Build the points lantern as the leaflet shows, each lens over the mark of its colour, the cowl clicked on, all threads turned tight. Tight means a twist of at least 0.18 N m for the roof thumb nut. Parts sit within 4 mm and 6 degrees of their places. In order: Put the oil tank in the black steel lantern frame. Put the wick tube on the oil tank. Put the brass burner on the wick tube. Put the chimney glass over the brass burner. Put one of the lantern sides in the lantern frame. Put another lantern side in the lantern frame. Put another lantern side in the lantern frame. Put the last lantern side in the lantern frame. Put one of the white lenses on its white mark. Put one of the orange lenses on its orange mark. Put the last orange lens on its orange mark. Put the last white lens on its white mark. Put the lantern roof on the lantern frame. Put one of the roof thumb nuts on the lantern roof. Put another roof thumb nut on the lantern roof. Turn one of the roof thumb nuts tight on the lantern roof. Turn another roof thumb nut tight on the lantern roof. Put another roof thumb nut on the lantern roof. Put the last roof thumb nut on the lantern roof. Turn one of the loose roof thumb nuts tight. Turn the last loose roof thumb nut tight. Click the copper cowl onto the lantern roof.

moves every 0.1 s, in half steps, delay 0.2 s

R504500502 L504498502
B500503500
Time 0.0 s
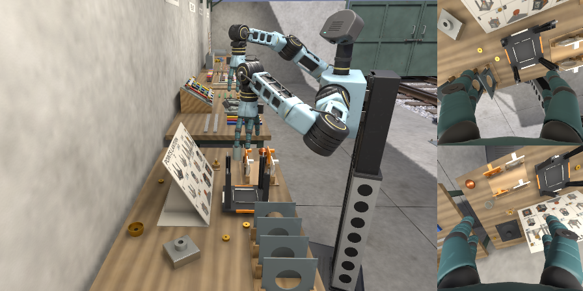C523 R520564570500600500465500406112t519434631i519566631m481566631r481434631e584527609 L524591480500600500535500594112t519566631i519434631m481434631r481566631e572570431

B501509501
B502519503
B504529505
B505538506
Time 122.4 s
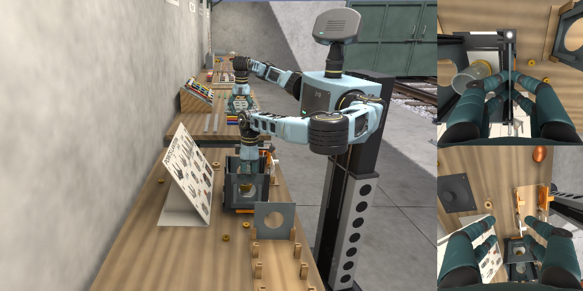C523 R524597580500600500599500485046t519469631i519531631m481531631r481469631e562560644 L525630480499600500497500400000t518506630i519493630m481493631r481506630e568565417

L503502497t500499500i500499500m500499500r500499500
L503500497t500502500i500498500m500498500r500502500
Lt500504500i500496500m500496500r500504500
Lt500511500i500491500m500491500r500511500
L501496499t500512500i500489500m500490500r500512500
L503488500t500508500i500493500m500493500r500509500
L503478500r500504500
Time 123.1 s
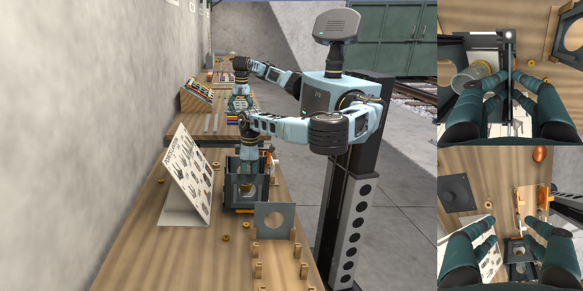C523 R524597580500600500599500485046t519469631i519531631m481531631r481469631e561560644 L525630480500600500497500400007t518511631i519488631m481488631r481511631e568565417

L503458500
L501434499
L501424499e503466500
L503434497e504468499
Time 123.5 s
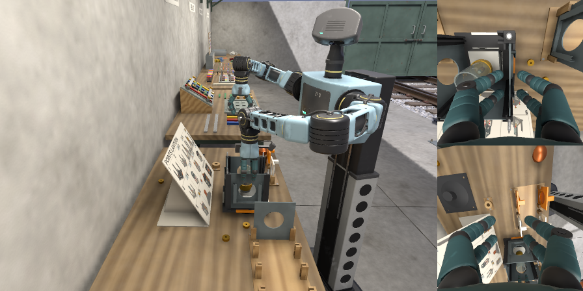C523 R524597580500600500599500485046t519469631i519531631m481531631r481469631e562560644 L525627480500600500497500400022t518519631i519481631m481481631r481519631e568564417

L510454485
L520476466
L537490434
L554496401
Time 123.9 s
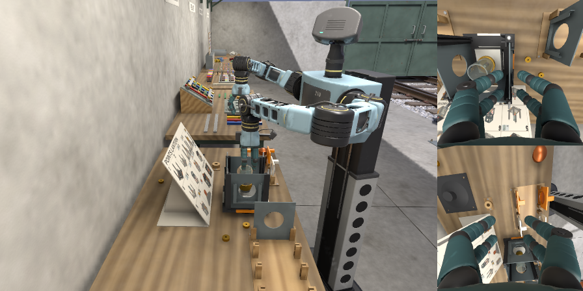C523 R524597580500600500599500485046t519469631i519531631m481531631r481469631e562560644 L525616479499600500497500400022t518519631i519481631m481481631r481519631e570558416

L568504374
L575516362
L573536369
L563558390
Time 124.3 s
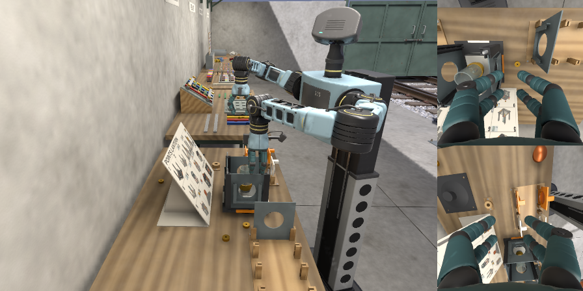C523 R524597580500600500599500485046t519469631i519531631m481531631r481469631e562560644 L532615466499600501497500400022t518519631i519481631m481481631r481519631e583560407

L547566419
L528560451
L515542478
hold
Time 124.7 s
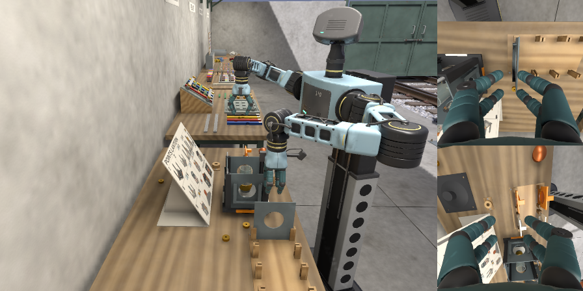C523 R524597580500600500599500485046t519469631i519531631m481531631r481469631e562560644 L543622446499600501497501400022t518519631i519481631m481481631r481519631e603564399

L504508499
hold
hold
hold
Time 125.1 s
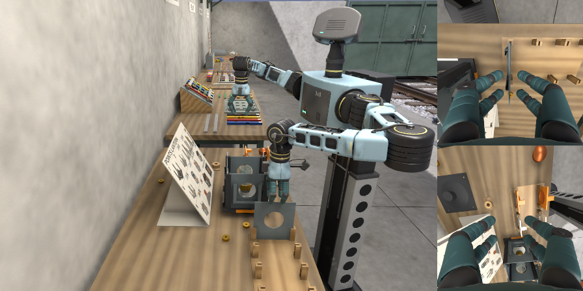C523 R524597580500600500599500485046t519469631i519531631m481531631r481469631e561559644 L544628443500600500497500400022t518519631i519481631m481481631r481519631e606566399

hold
hold
L500498500
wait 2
L501500501
hold
L501500501
hold
L501502501t500496500i500503500m500503500r500496500
L501518501500498500500t500496499i500508498m500508498r500492498
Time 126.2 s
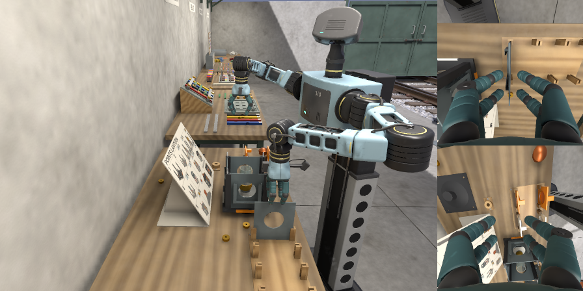C523 R524597580500600500599500485046t519469631i519531631m481531631r481469631e562559644 L544628443500600500497500400022t518519631i519481631m481481631r481519631e606566399

L501536501t500497500i500503500m500503500r500497500e490504501
L501544501t500494499i500510497m500510497r500490497e490502501
L503538500t500501501i500499501m500499501r500501501
L503524500500500500500t500495498i500509497m500509497r500491497
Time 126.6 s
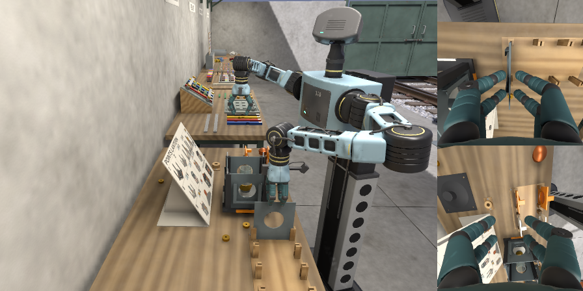C523 R524597580500600500599500485046t519469631i519531631m481531631r481469631e562559644 L544631443500600500498500400013t518515630i519486630m481486630r481514630e605566399

Lt500502501i500495502m500495502r500505502
Lt500502501
Li500494502m500494502r500506502
hold
